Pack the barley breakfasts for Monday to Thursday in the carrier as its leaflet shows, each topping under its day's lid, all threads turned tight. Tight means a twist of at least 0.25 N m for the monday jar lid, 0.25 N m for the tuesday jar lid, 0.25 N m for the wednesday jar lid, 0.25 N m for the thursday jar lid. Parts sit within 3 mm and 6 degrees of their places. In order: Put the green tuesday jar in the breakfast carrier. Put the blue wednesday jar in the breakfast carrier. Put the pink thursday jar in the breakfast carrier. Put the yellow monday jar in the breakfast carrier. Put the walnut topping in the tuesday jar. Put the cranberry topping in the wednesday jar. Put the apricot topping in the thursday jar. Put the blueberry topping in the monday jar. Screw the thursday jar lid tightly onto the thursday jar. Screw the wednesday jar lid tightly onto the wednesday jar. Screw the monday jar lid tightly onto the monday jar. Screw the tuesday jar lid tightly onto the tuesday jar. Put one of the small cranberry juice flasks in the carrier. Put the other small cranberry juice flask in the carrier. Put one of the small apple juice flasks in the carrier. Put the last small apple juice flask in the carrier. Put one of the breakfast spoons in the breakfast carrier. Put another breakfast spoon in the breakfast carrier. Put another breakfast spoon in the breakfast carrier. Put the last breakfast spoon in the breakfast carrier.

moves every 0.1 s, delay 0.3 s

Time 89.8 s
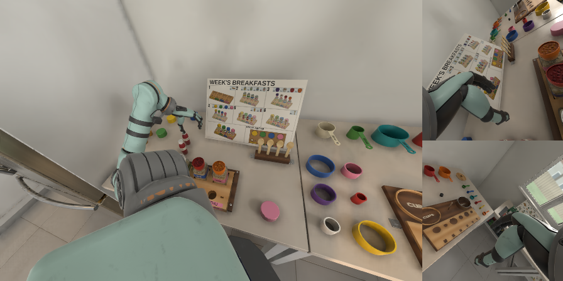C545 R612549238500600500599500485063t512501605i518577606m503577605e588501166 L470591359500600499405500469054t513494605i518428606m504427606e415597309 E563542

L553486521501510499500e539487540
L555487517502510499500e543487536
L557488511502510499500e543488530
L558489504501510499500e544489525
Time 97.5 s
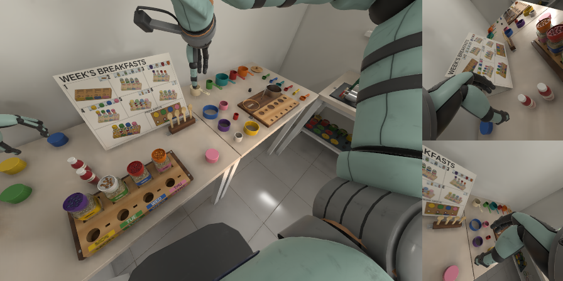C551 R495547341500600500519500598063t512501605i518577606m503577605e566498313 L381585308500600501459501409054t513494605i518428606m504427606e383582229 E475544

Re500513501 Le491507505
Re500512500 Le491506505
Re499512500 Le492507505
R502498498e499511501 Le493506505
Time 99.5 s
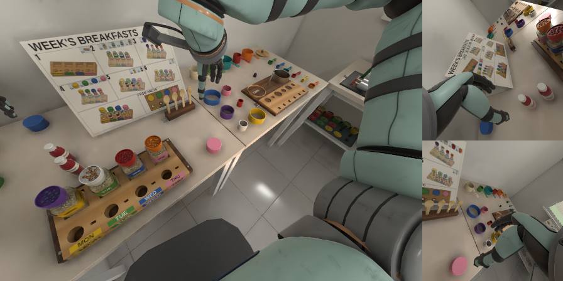C554 R504557329500600500544500590068t512499605i518579606m504580605e568498310 L385569301500600501458501409054t513494605i518428606m504427606e379571225 E475544

R513552491500515500500
R511546492500514500500
R510537493500511500500
R508526495500508500500
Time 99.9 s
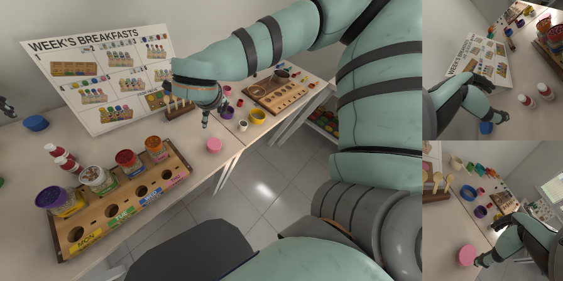C554 R510582325500600500564500577068t512499605i518579606m504580605e563509318 L385569301500600501458501409054t513494605i518428606m504427606e379571225 E475544

R505516496500505501500
R503508498500503501500
R502503499
R501501499
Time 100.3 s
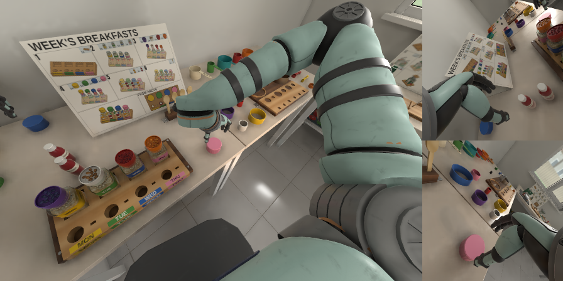C554 R513596323501600500575500566068t512499605i518579606m504580605e559520323 L385569301500600501458501409054t513494605i518428606m504427606e379571225 E475544

hold
hold
R501504499e499508502
R501510499
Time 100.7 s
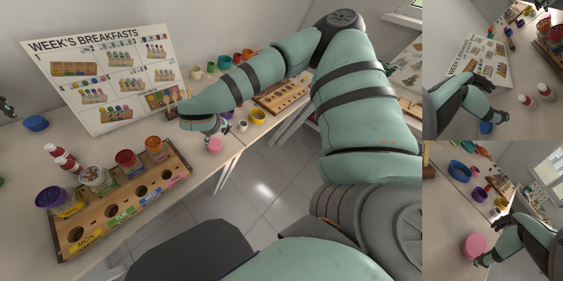C554 R514599322500600500577500564068t512499605i518579606m504580605e559522324 L385569301500600501458501409054t513494605i518428606m504427606e379571225 E475544

R502516499
R502520500
R501519500
R501516499
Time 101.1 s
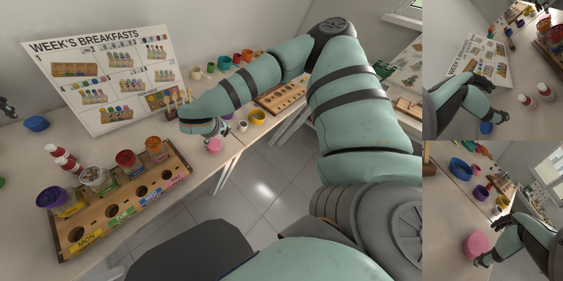C554 R514603322500600500577500564068t512499605i518579606m504580605e558525325 L385569301500600501458501409054t513494605i518428606m504427606e379571225 E475544

R501511499
R501507499
hold
hold
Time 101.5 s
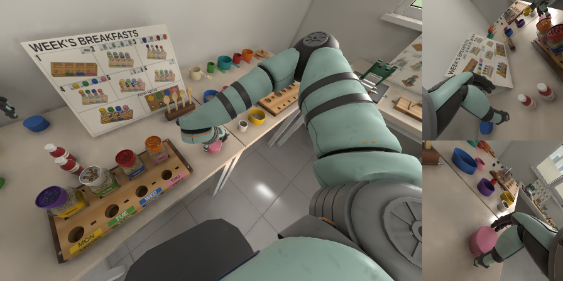C554 R514611322500600500577500564068t512499605i518579606m504580605e557531326 L385569301500600501458501409054t513494605i518428606m504427606e380571225 E475544

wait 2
Rt500502500i500499500m500497500
Rt500507500i500493500m500492500
Rt500511500i500490500m500488500
Rt500510500i500490500m500488500
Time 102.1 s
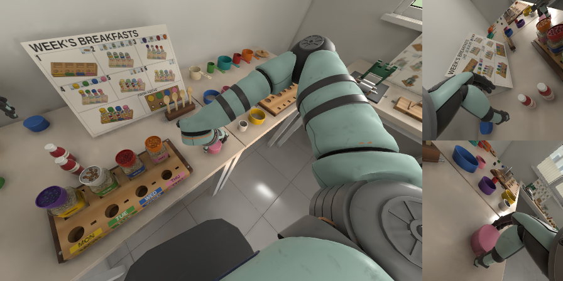C554 R514613322500600500577500564068t512499605i518579606m504580605e556532326 L385569301500600501458501409054t513494605i518428606m504427606e380571225 E475544

Rt500506500i500495500m500489500
Rt501505500i499499500m500500499
Rt501512500i499496500m500500499
Rt501518499i499493500m500498499
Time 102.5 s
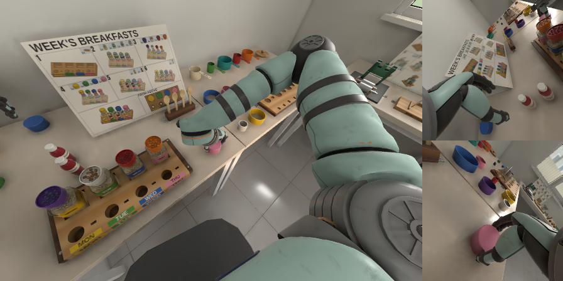C554 R514613322500600500577500564053t512505605i518572606m504570606e556532326 L385569301500600501458501409054t513494605i518428606m504427606e380571225 E475544

R500497500m500496499
R498486500500496500500i500489499m500493499
R493473501500490500500
R479463503500480500500
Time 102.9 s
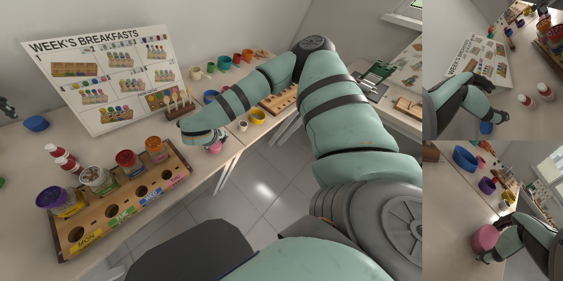C554 R514612322500600500577500564052t513507605i518573606m504571605e556532326 L385569301500600501458501409054t513494605i518428606m504427606e380571225 E475544

R466457506500471500500t500516498
R461457507500468500500
R459458506500467500500e494480492
R457460501500467500500
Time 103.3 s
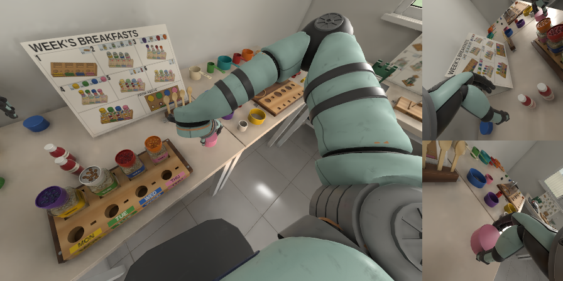C554 R506600324500600500560500580051t513507605i518572606m504571605e555524324 L385569301500600501458501409054t513494605i518428606m504427606e379571225 E475544

R455464493500467501500
R455474480500467501500
R458485469500468501500
R465494466500472501500
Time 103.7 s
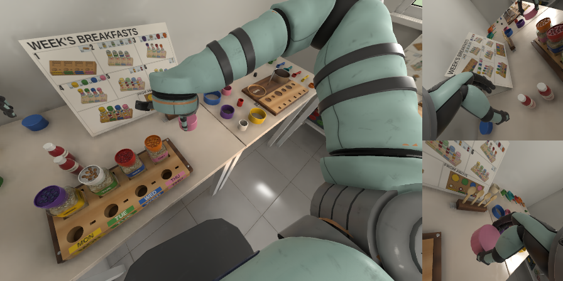C555 R490583325501600499519500598051t512507605i518572605m504570605e553512320 L385569301500600501458501409054t513494605i518428606m504427606e379571225 E475544

R474501469500477501500
R484507477499483501500
R491509485499489501500
R497507493499494501500
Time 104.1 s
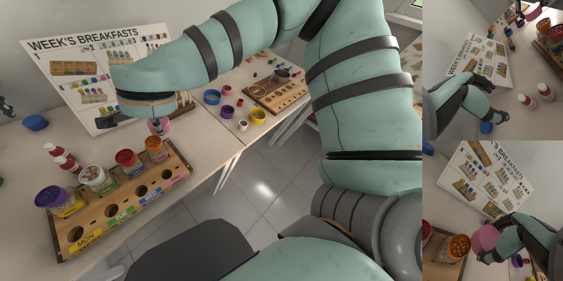C554 R470576313501600501468500595051t512507605i518572605m504570605e544509318 L385569301500600501458501409054t513494605i518428606m504427606e380571225 E475544

R500504497499496501500
R501502499
hold
hold
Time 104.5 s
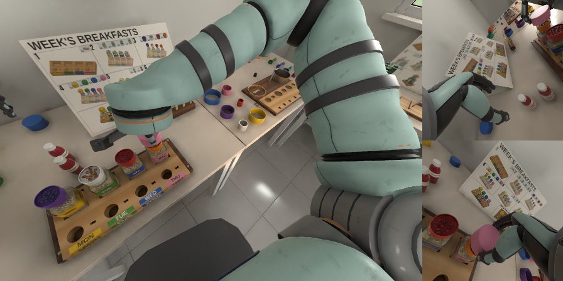C555 R466580307501600500454500589051t512507605i518572605m504570605e540511318 L385569301500600501458501409054t513494605i518428606m504427606e380571225 E475544

hold
R503502499
R503505499
R503505499
R502505499
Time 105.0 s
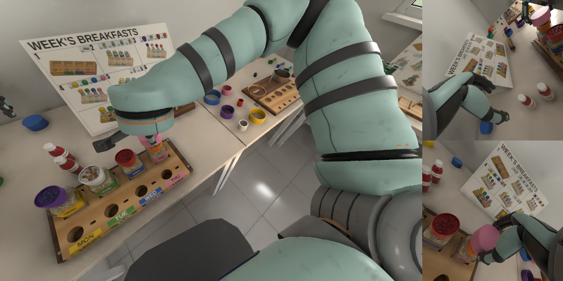C555 R466580307500600500453500588051t512507605i518572605m504570605e541512319 L385569301500600501458501409054t513494605i518428606m504427606e380571225 E475544

R501507499t502516498
R501508500
R501508500
R502508499
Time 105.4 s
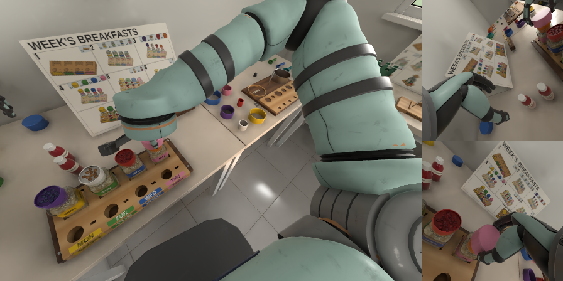C555 R466583307500600499453501588051t512507605i518572605m504570605e540514319 L385569301500600501458501409054t513494605i518428606m504427606e380571225 E475544

R502506499
R501503500501501501500
R501501500501509500500
R501500499500518500500
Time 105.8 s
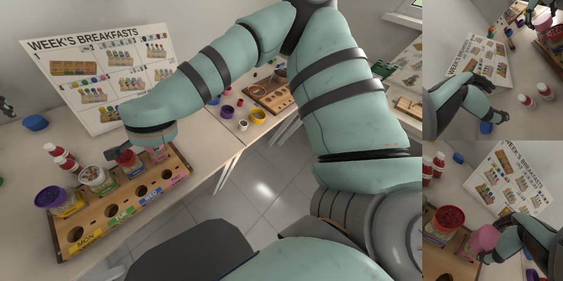C555 R466588307500600499453501588051t512507604i518572605m504570605e539516320 L385569301500600501458501409054t513494605i518428606m504427606e380571225 E475544

R501500499500527500500
R501500500500534500500
R501500500500540500500e470505490
R501500500500545500500
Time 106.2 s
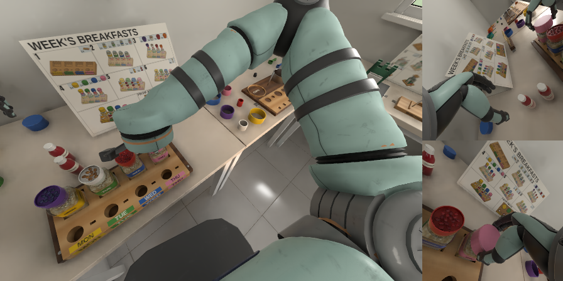C554 R466589307500600500465500594051t512507604i518572605m504570605e535516319 L385569301500600501458501409054t513494605i518428606m504427606e379571225 E475544

R502500499500547500500
R502500499500547500500
R501500500500547500500e480515494 L502498500
R501500500500547500500
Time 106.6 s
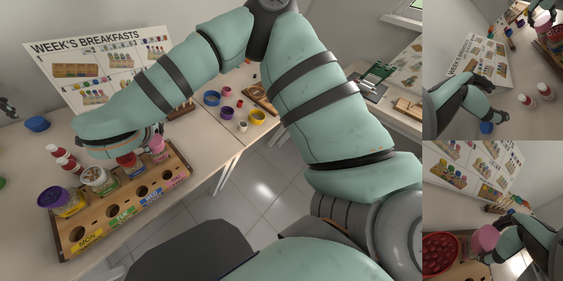C554 R466590308500600500524500597051t511506604i518571605m504570605e522518315 L385570302500600501458501409054t513494605i518428606m504427606e380572225 E475544

R501500500500547500500
R501500500500546500500t504517499i499491499
R501500500500546500500
R502500500500547501500
